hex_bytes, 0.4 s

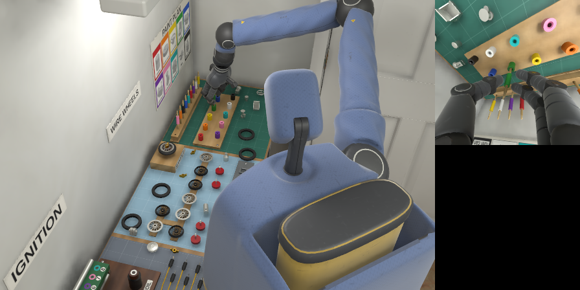R 0 1166 1632, -12 94 33, -70 15 -70, 19, tips 0 -20 176, 15 26 178, -15 19 178. Base. Camera 1249, 1 66 75, 100 -1 0

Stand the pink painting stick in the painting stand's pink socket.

7667E0644800800800DB28007F18028007DB800800800800800800800
